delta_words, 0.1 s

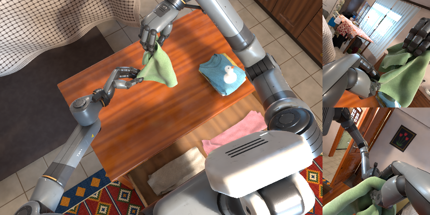R -30 701 467, -21 92 -33, -74 -37 -57, 0, tips 19 41 121, 24 57 125, 6 55 124, -13 49 121. L -81 822 428, 97 21 14, 14 0 -99, 0, tips 16 -46 121, 24 -56 124, 6 -55 123, -13 -51 121. Base. Camera 1834, -1 93 36, 100 1 0

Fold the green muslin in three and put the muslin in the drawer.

R near 1t502525488i498478490m500490495r500500500 L left 9 up 4 near 7 ccw 1 tipleft 2t505477488i499518492m500508497r500499500 B500500500
